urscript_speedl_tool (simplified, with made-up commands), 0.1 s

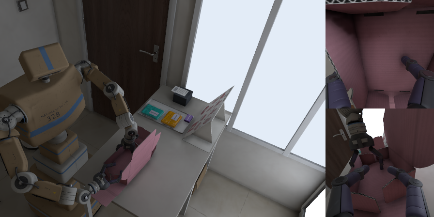R -123 1206 837, 63 9 77, 73 28 -63, 38, tips 0 -30 146, 0 24 146. L -93 1275 972, -11 99 -5, 84 7 -54, 97, tips 0 55 146, 0 -59 146. Base. Camera 1297, 7 66 74, 100 -10 0

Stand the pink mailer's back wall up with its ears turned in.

right: speedl(in_tool([-0.039, -0.008, -0.003, 0.05, 0.02, -0.32]), a=5)
right: rq_move(161)
right: set_thumb([0.000, 0.000, 0.000])
right: set_index([0.000, 0.011, 0.001])
left: speedl(in_tool([0.000, 0.000, 0.000, 0.00, 0.00, 0.00]), a=5)
left: rq_move(57)
left: set_thumb([0.000, 0.013, -0.002])
left: set_index([0.000, -0.012, 0.000])
set_base([0.000, 0.000, 0.00])
